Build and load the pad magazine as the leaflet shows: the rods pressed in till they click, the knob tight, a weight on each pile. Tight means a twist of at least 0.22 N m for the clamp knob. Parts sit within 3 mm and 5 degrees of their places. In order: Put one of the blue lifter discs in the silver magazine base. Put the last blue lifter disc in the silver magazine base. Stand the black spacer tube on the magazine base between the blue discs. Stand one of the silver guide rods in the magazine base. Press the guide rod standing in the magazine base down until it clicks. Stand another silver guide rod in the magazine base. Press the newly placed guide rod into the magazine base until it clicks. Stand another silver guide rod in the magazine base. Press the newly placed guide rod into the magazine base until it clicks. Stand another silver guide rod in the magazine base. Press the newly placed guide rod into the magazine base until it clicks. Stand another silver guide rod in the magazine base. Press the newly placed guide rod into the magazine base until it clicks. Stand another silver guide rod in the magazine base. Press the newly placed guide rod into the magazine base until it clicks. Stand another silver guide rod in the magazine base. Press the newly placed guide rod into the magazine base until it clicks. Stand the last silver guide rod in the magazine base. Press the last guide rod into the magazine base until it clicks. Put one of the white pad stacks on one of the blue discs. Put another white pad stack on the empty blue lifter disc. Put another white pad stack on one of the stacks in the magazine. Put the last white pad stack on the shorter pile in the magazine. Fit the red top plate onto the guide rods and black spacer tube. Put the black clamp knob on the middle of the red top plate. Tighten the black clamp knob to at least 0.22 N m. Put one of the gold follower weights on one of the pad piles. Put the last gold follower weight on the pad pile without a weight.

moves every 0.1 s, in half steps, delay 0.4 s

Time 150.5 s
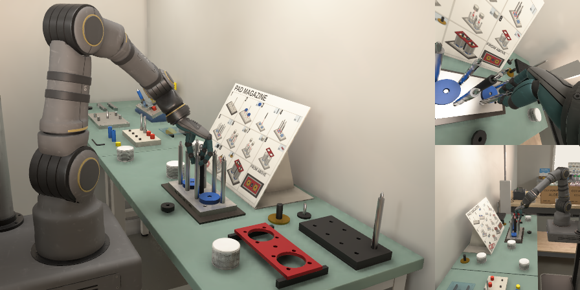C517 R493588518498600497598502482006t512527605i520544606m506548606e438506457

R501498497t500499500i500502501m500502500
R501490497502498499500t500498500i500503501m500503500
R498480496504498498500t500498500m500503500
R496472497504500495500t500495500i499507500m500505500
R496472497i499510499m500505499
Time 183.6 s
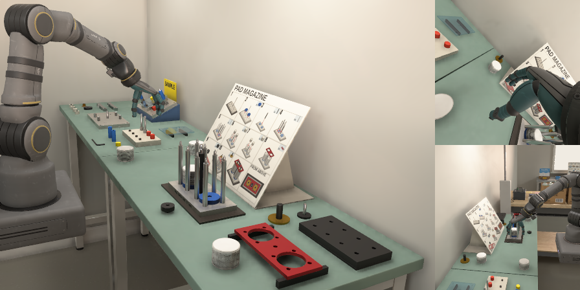C517 R449576598500600501588499547069t512498604i520580606m506580605e395507514

R597550579502484499500
R597550579502484499500
R594550577502484499500
R588552571501484497500
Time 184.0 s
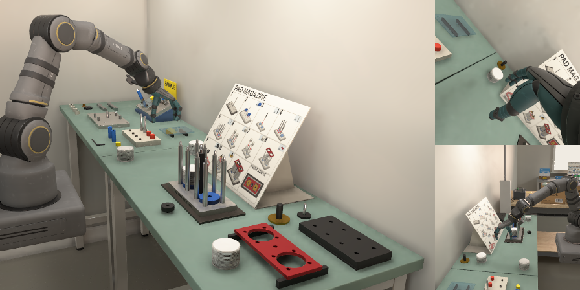C517 R463584610500600500584500554069t512498604i520580606m506580605e404513529

R566556551502486499500
R541554530502490499500
R518538513502494499500
R507520505
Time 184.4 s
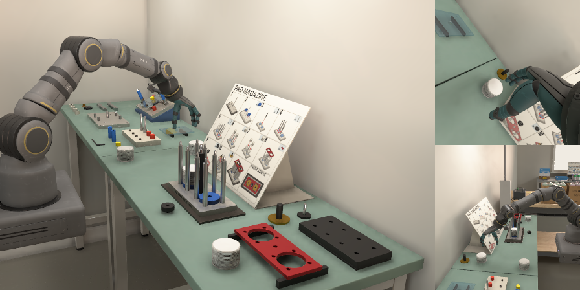C517 R478592623499600499579501562069t512498604i520580606m506580605e417527541

R503506501
hold
hold
hold
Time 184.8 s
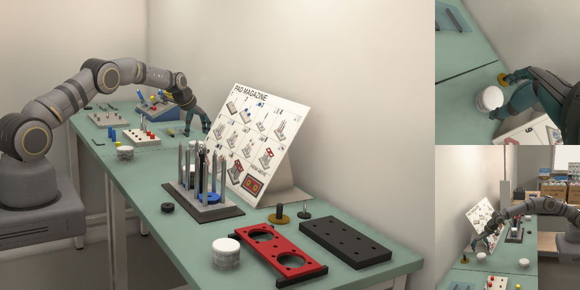C517 R487600630500600500575501567069t512498604i520580606m506580605e425541547

hold
hold
R499498498
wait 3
R501514497
R500532496500498500500
R500546496
